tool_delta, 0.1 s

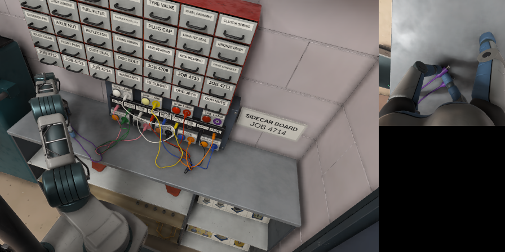R -523 927 861, 0 100 1, 65 0 76, 7, tips 0 -13 156, 110 0 149, 0 13 156, -110 0 149. Base. Camera 1644, 10 70 71, 99 -14 0

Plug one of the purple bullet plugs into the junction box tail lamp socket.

R499499494500500500493t500511494i493500504m500484491r507500505 B500500500
